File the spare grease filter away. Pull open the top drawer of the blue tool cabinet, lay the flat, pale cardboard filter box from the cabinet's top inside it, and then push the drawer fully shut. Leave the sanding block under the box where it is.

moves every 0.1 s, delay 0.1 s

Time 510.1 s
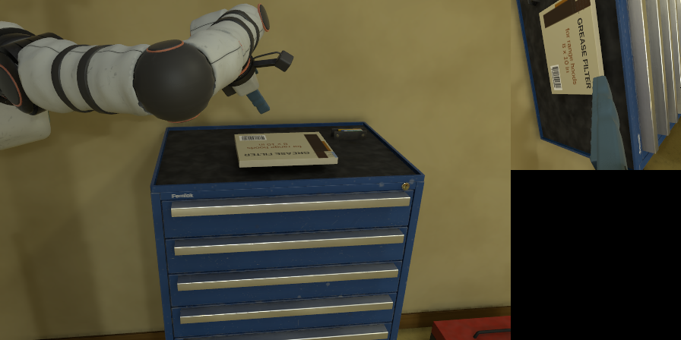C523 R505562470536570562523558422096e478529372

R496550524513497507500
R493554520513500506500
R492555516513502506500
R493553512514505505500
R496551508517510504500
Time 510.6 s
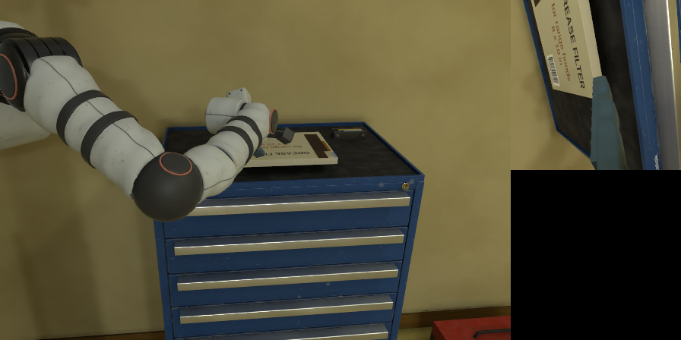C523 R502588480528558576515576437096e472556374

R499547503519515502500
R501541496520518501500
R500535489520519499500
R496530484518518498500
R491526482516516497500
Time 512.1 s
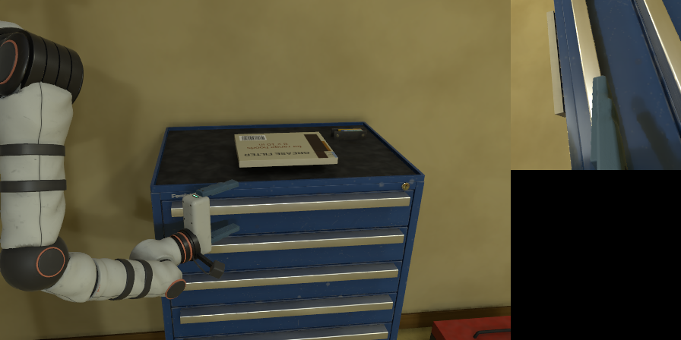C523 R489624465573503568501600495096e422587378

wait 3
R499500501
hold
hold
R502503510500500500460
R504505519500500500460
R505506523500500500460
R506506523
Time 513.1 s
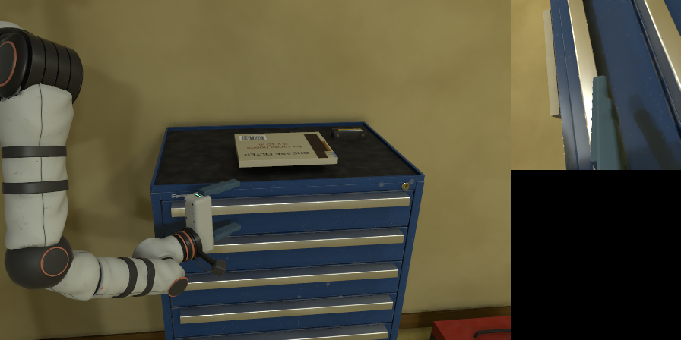C523 R490625469573503568501600495096e423588382

R506504521500500500465
R504501519
R503500516
R503500514500499501460
R502496508500499501460
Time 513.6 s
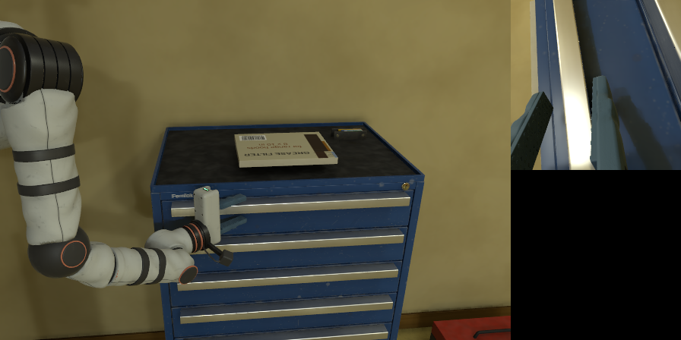C523 R493627480573503568501600495046e425592393

R500495502499500500468
R499501501
hold
hold
hold
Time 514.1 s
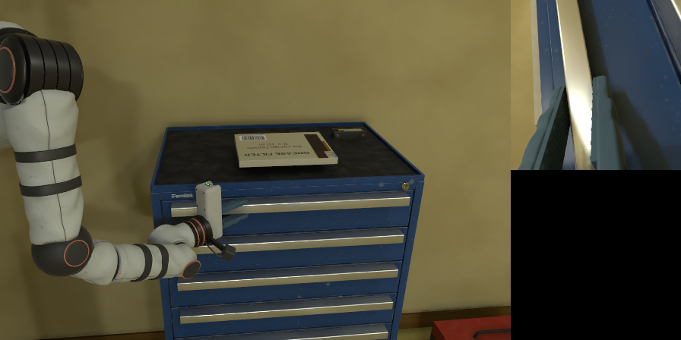C523 R494625482573502568500600496024e425592393

hold
R500501493
R501501485
R502501477
R503500466
R505500452
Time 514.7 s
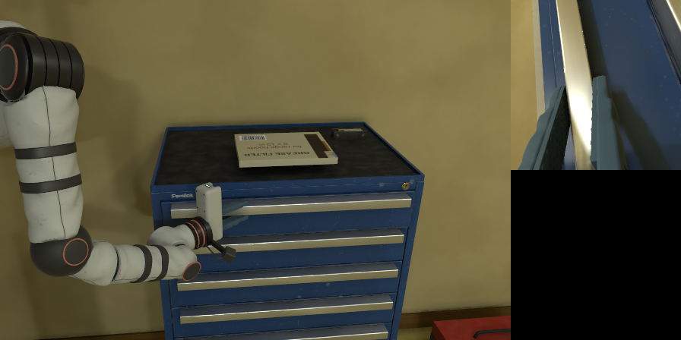C523 R494625479573502569500600496024e426591389

R505501446
R505501446
R505501449
R505501449
R505501447
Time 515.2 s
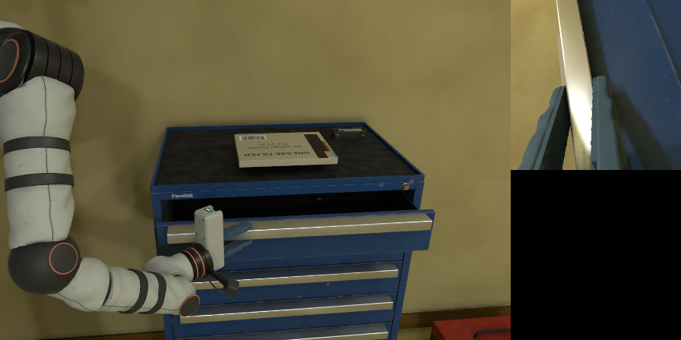C523 R497625451573502568500600497024e431581370

R505501446
R506501445
R506501445
R505501446
R505501449
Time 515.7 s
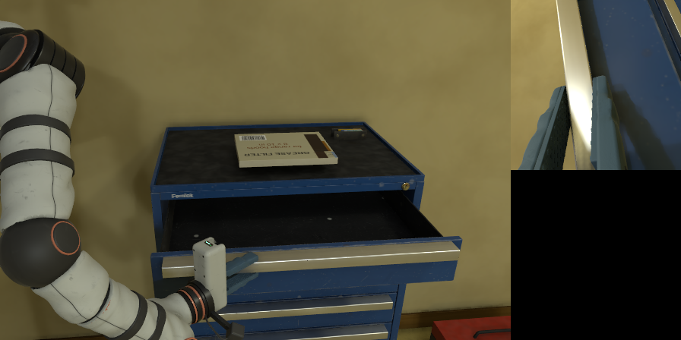C523 R500625422573501569500600498024e438567357

R505501452
R504501462
R503501474496501500526
R501501487
R501501495
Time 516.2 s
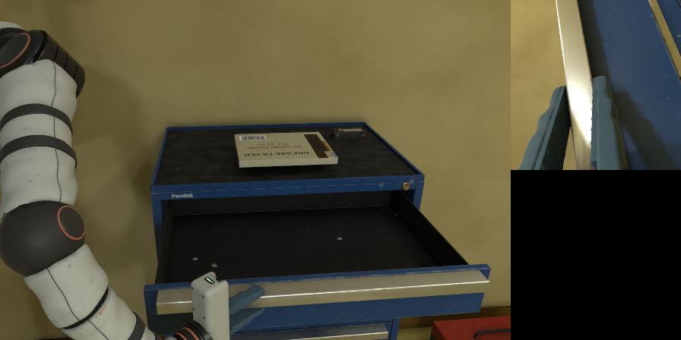C523 R502625399572501569500600498023e441562354

hold
R500500500498501500500
hold
hold
hold
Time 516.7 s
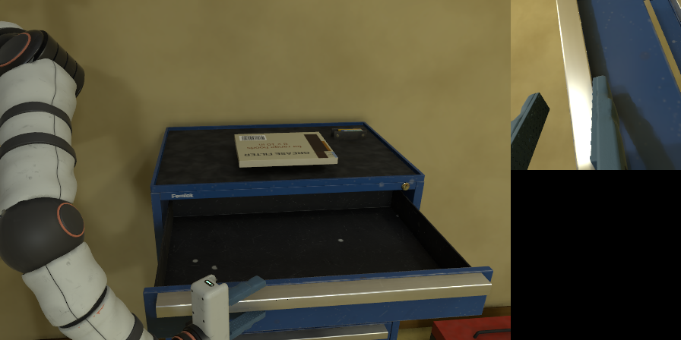C523 R503625397573503568500600495050e441561353

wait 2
R492500492500502500500
R485500482500504500500
R483500477500505500500
R486499478500505499500
R497495485500504499500
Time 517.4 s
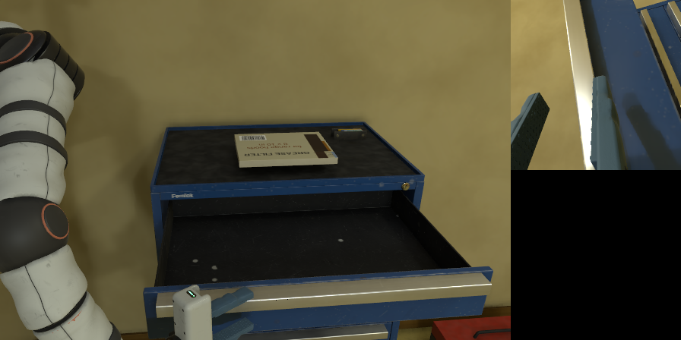C523 R497625389577503564500600495050e437559352

R510491492501503500500
R525485498502503500500
R536479502502503500500
R542476508501503500500
R545476513501504501500
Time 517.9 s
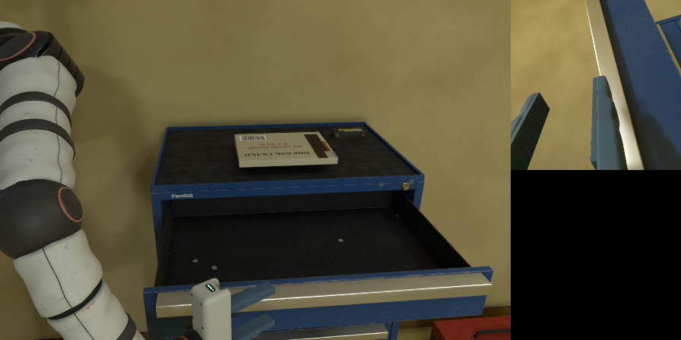C523 R509617386580502559500600498050e442554351

R545479520501505502500
R542483527499506503500
R538487534497507504500
R532491540496508506500
R522495544494508507500
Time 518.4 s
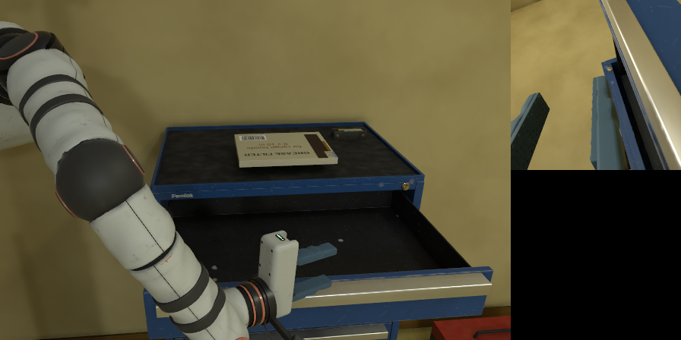C523 R532608400586509551492600496050e459545355

R510500546491508509500
R496502547489506510500
R485502548489503510500
R480499551491498509500
R478495554494493508500
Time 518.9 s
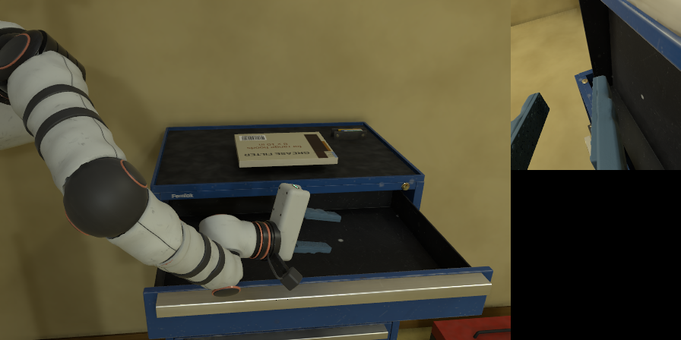C523 R533609424587532537474594480050e458551358

R478491555496488506500
R480489556498485504500
R484489553500483503500
R486489549501481503500
R486491544501481503500
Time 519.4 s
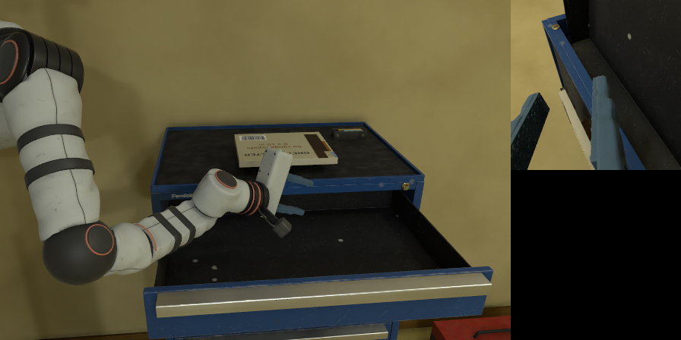C523 R523604455570544557472590466050e444578370

R486494540501481503500
R486495537501481503500
R486495535502481502500
R485494534502481502500
R484493533501481502500
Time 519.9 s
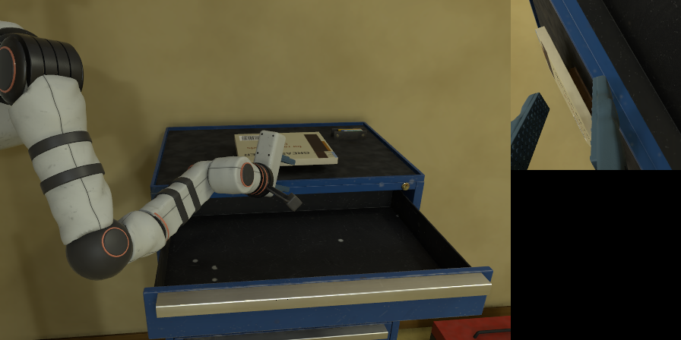C523 R516602473547545576480589459050e445582379

R484492531501481502500
R485492529501482502500
R488493522501486502500
R491494515501490502500
R494496508
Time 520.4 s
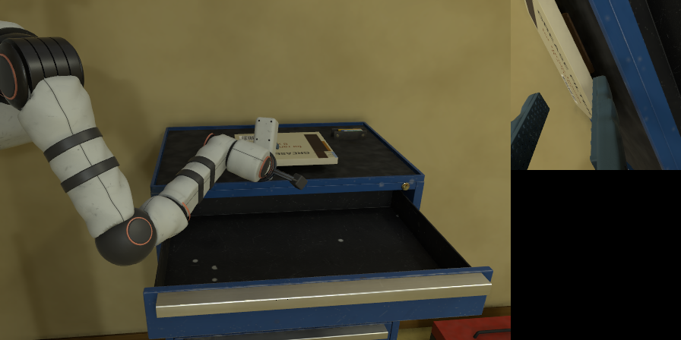C523 R509599487521546586490589455050e452583389

hold
hold
hold
R502504510
R504509520
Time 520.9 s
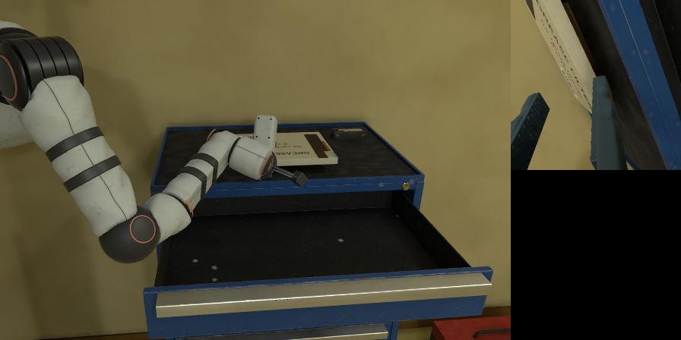C523 R509599488519546587490589455050e453583390

R505512528
R505513531
R504512527
R503509521
R502506516
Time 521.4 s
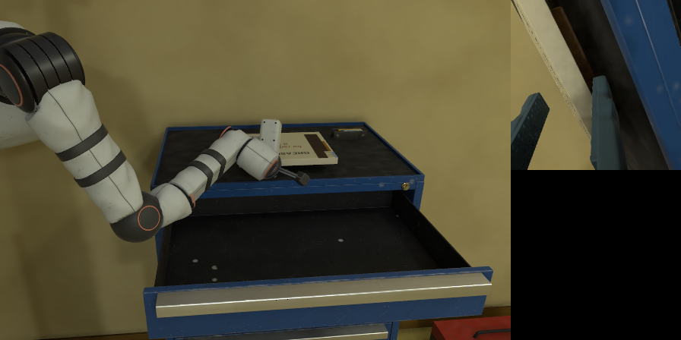C523 R512605503518546587490589455050e450587410

R501504512501500499483
R500494508503500497500
R499484505505500495500
R499479503506499494500
R499477503506499493488
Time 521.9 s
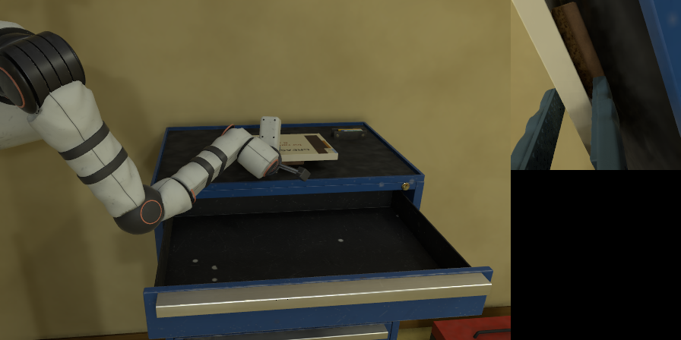C523 R513603508520540589495592460033e449587416

R499479503505499494500
R498483503505499496500
R499490502
R499497501501500499500
hold
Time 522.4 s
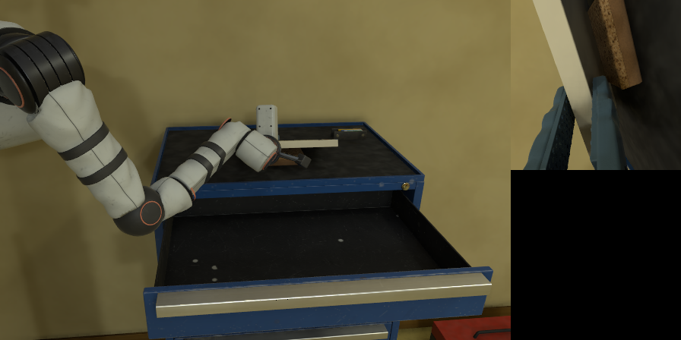C523 R513594510521531593503595468020e449587415

R498500500500500500479
hold
hold
hold
hold
hold
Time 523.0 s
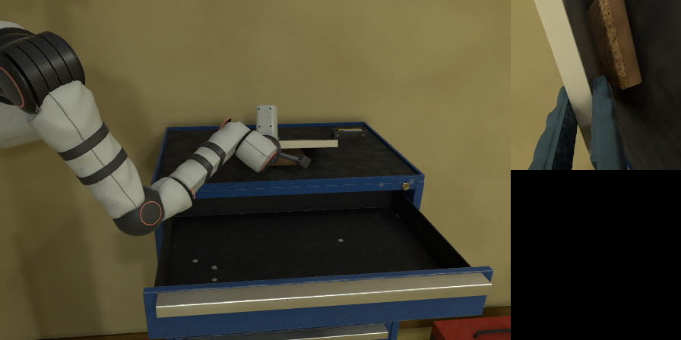C523 R513594510521531593503595468017e449587415

R499497500
R499489500
R499481500
R498479500
R498481500
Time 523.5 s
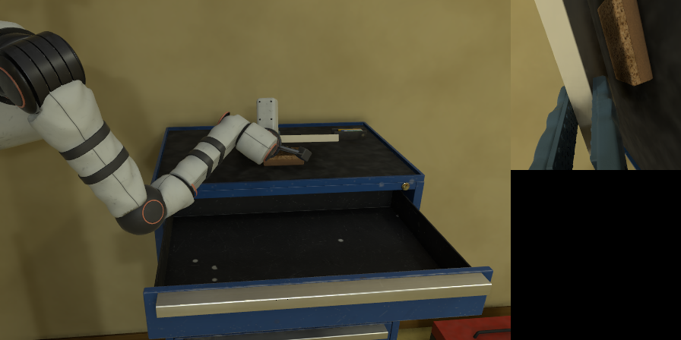C523 R513589510521532592503594467017e450587415

R499488500
R499495500
hold
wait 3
R497499499
R497498499501500499500
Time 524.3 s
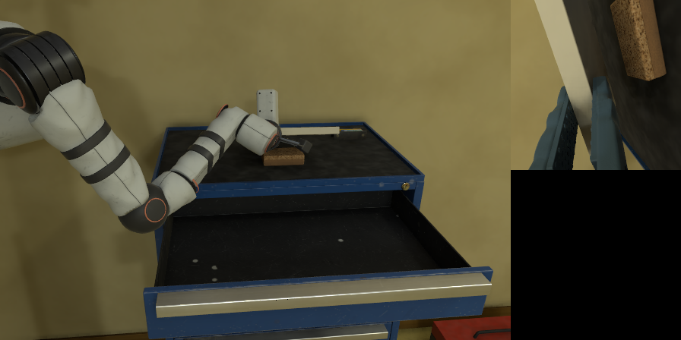C523 R513586510521531592503594467017e451586415

hold
R498499500
R498499500
hold
R500497497500502500500
R504494491500506500500
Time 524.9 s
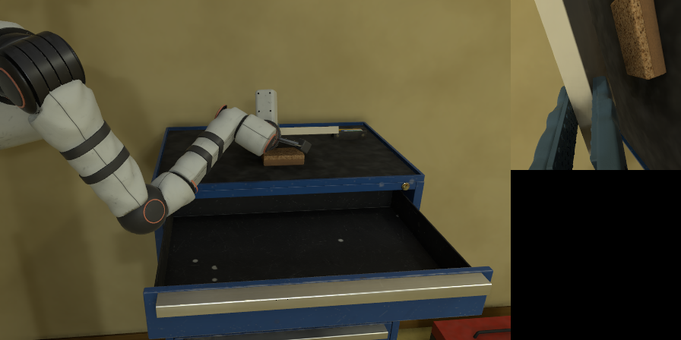C523 R512585509522531592503594467017e451587415

R508491485500510501500
R511489479500514501500
R513489476500516501500
R514489475500517501500
R515490474499517501500
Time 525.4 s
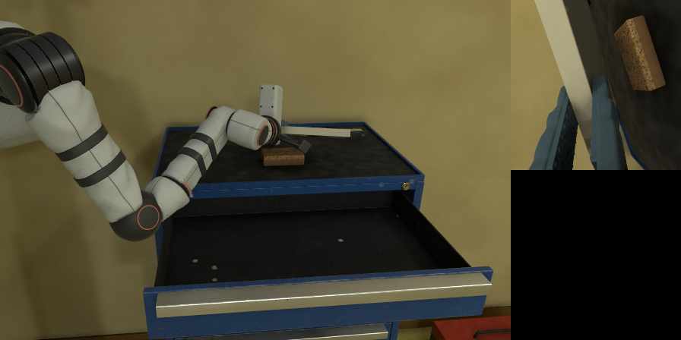C523 R519581499542533584492594467017e448588410

R515493473499517501500
R514494472499518501500
R514495471498518501500
R514496471499517501500
R513498470499517501500
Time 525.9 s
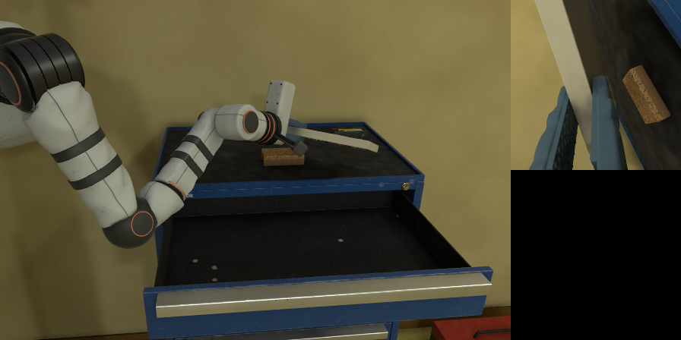C523 R527578485564537567479593469017e447588407

R513500469499518500500
R513500469499518500500
R512502470499518500500
R512503471499518500500
R512506472499518499500
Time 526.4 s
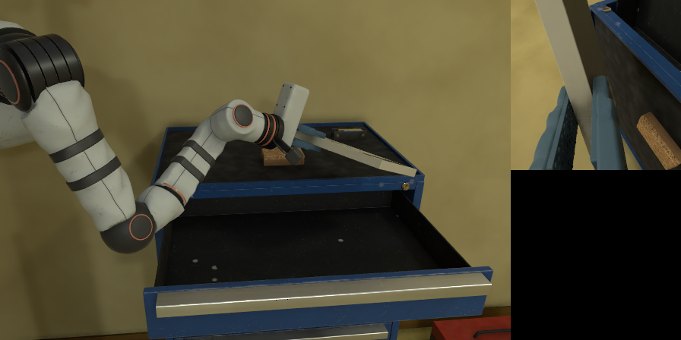C523 R535578468582539542468592476017e448588403

R512508474499518499500
R511512478499518499500
R510517483499518498500
R509524489499517499500
R508531496498516500500
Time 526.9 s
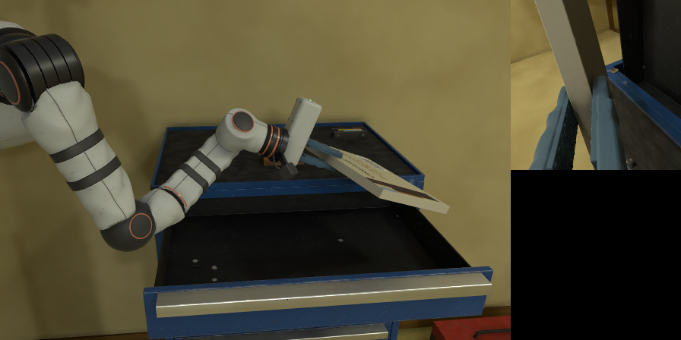C523 R542584455592539511463592488017e447589406

R506536503497515501500
R504540510496513502500
R502540511497509502500
R500539507499505501500
R498535503500502501500
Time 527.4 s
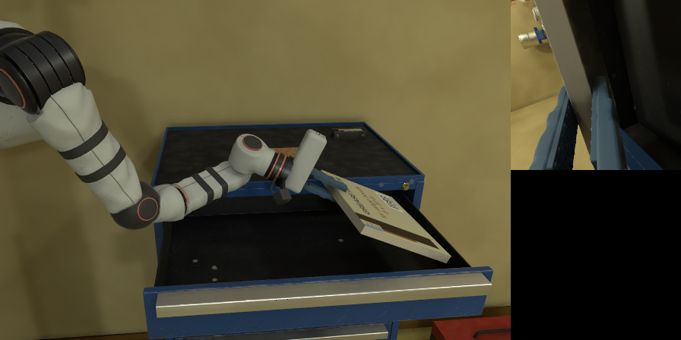C523 R546604457590541484458590493017e446587421

R498530500
R498524500
R498517500
R498510500499500500519
R498504500
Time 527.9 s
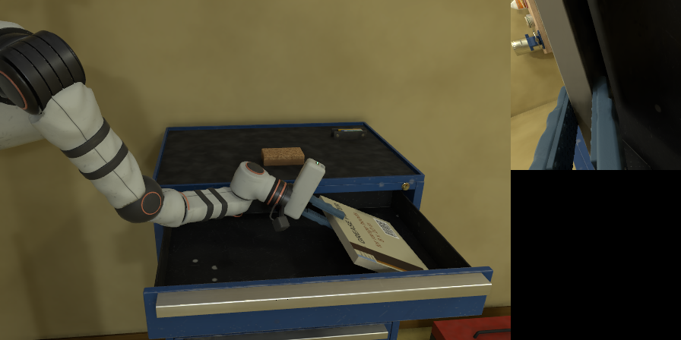C523 R546620457589542483457590494017e447586424

hold
hold
R497503499501500501514
R494511499503502503500
R492518499505503505505
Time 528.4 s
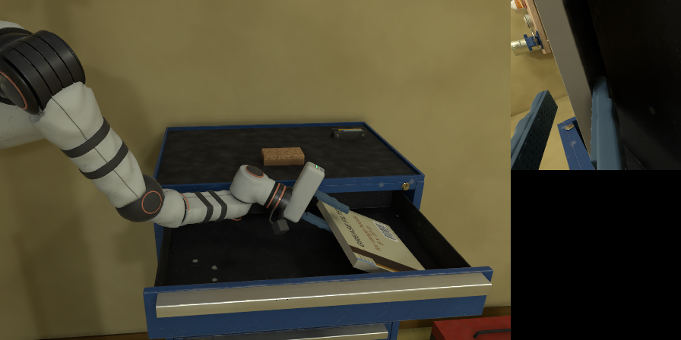C523 R545623457589543483456589495050e447586425

R490522499507503506500
R490523499507503506500
R492520499506502506500
R495516500505502505500
R496513500504502504500
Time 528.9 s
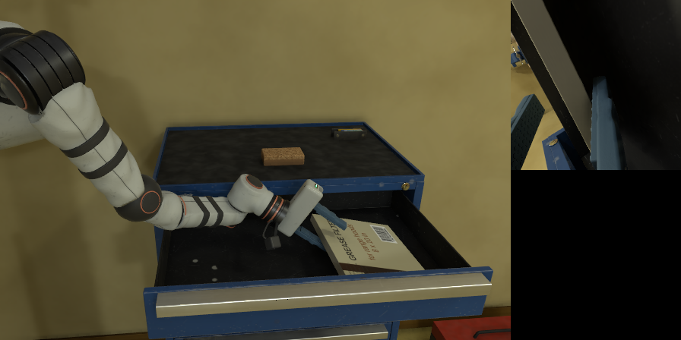C523 R541634457583554484447584506055e446586425

R496509500503501503500
hold
hold
hold
hold
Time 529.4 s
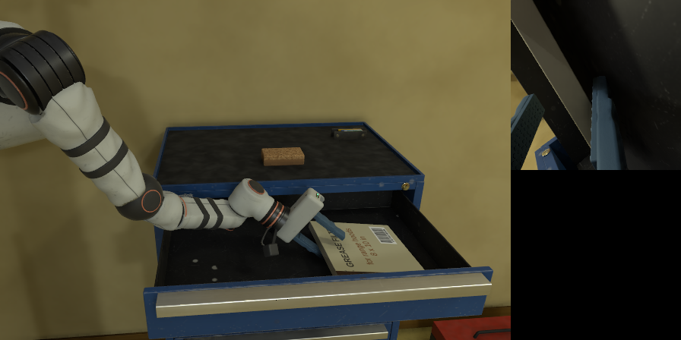C523 R540638457580558485443582511055e447586426

hold
hold
R500499500
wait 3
R491498502
R483498503
R480498503
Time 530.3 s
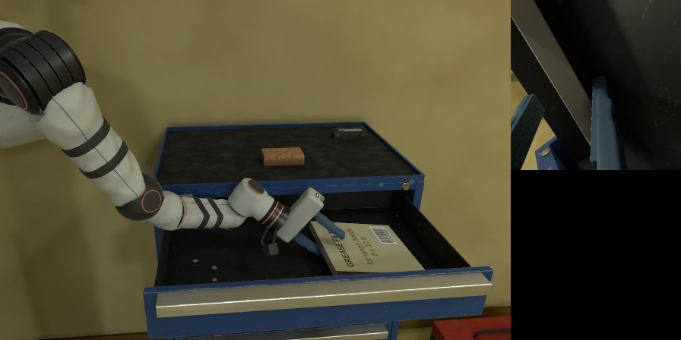C523 R539638457580558485443582511055e446586425

R481497504
R484494503
R488489501
R493482498
R497478495
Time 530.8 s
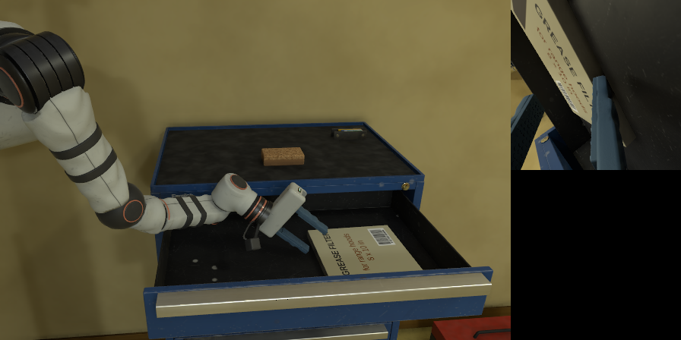C523 R530635459580558485443582511055e438589423

R504480488500498498500
R511483479500497497500
R516482470500496496500
R520478463501495495460
R521476461501494495460
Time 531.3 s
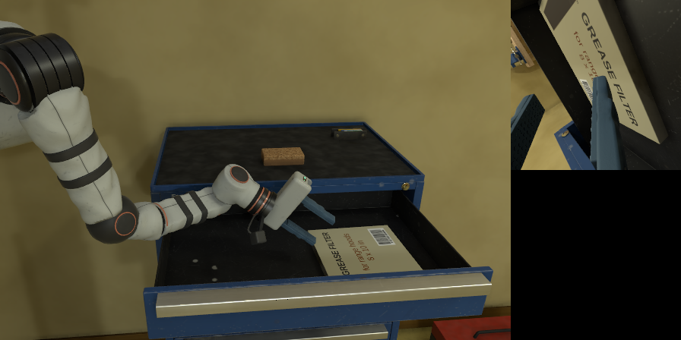C523 R535623447583554490447584508055e440591407

R520475461500493494460
R520476460499493494500
R520478458499494493463
R518482457499495493500
R517486455499496493500
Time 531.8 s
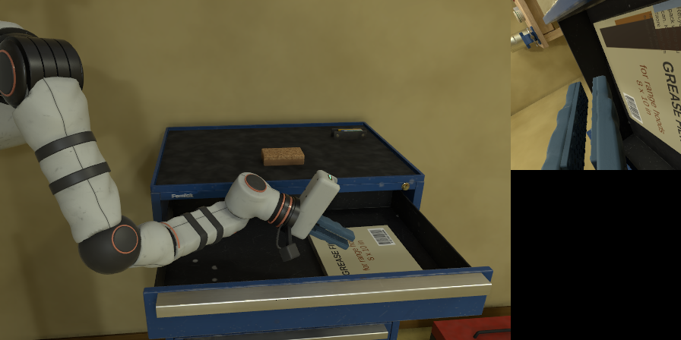C523 R546612427589546500454589503000e448582381

R516490453499497492500
R514495453498496492500
R509501455498494493500
R503507458498491494500
R493511465498488496500
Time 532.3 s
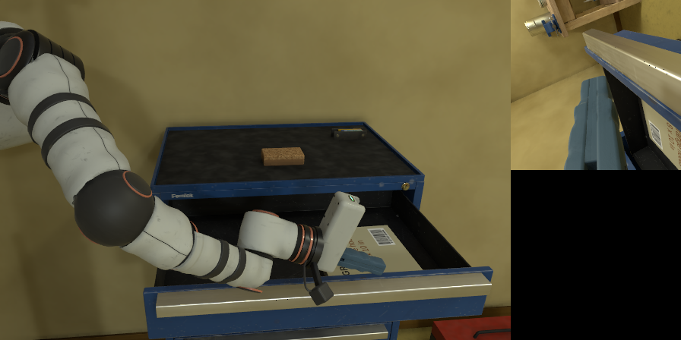C523 R554608401594533509467594497000e460553360

R483514473499487498500
R473516482500485498500
R466516490501484499500
R461516495502483499500
R458515500502483499500
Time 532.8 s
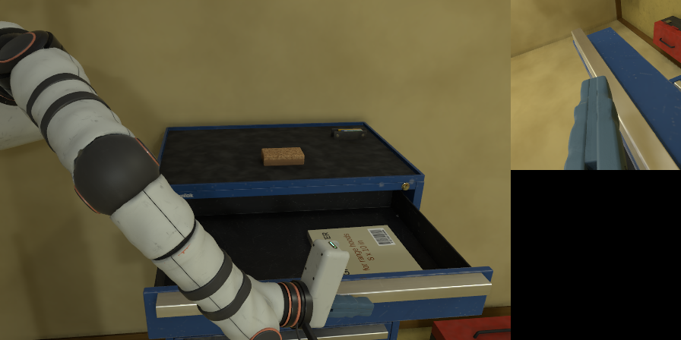C523 R543616388590528534475596488000e462544357

R457514503502484499500
R459512505503485499500
R467509505503488499500
R478506505502491499500
R489502504
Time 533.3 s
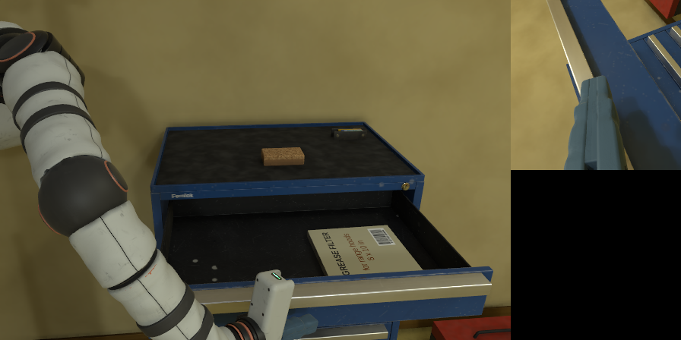C523 R522624388577524559481597485000e454550354

R496500503
R499499503
hold
R500499503
R499499510
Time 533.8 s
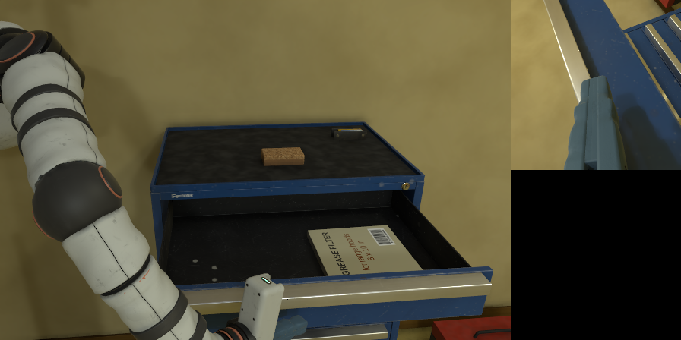C523 R519625388575523562482597485000e453551354

R498499518
R497499523
R497499527
R496499536501501499500
R494499548501501498500
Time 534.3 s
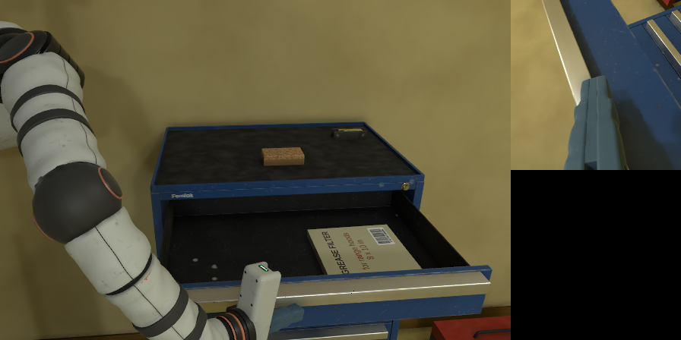C523 R518625398576523561482597486000e452553354

R494499555
R493499557501500499500
R493499557502501498500
R493499556502501498500
R494498556502501499500
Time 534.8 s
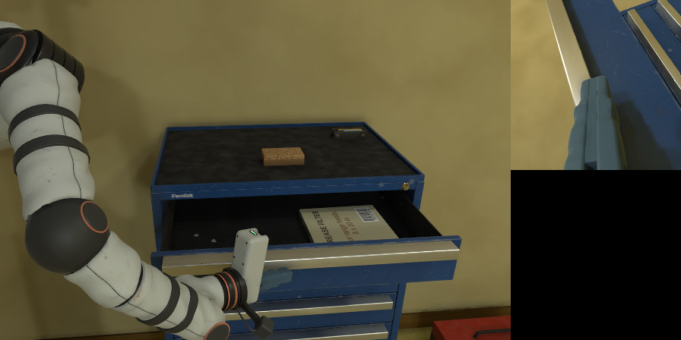C523 R515625427579519559485598488000e443569360

R494498556501501499500
R494499556501501498500
R494499556502500498500
R494499553502500499500
R494500548
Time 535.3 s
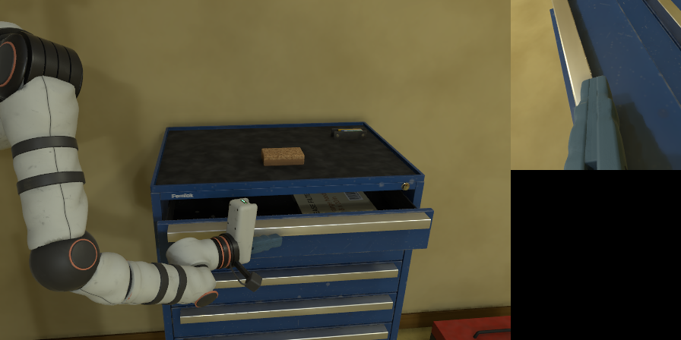C523 R513625454581515557488599491000e435584376

R495500538501500500500
R496500527
R497500519500500500500
R498500515500500499500
R498500513
